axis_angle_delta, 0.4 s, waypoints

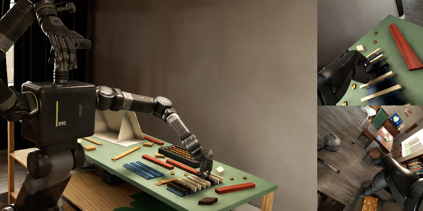R 422 -272 1470, 0 0 -100, 100 0 0, 96, tips 15 -12 123, 21 106 124, 4 106 125, -13 107 122, -28 104 102. L 418 570 895, 1 8 -100, -4 -100 -8, 8, tips 15 -30 125, 16 -63 126, 6 -44 74, -10 -40 66, -21 -39 60. Base. Camera 1371 -877 1572, -66 73 -19, 73 68 7

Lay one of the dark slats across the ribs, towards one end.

right position: 0.0 0.0 0.0; thumb: 0.0 0.0 0.0
left position: 0.0 0.0 0.0; gripper: 0.0; thumb: 0.0 -0.8 0.0; index: 0.1 0.9 0.0; middle: 0.0 0.0 -0.1; ring: 0.0 0.0 0.0; little: 0.0 0.0 0.0
base: 0.0 0.0 0.0
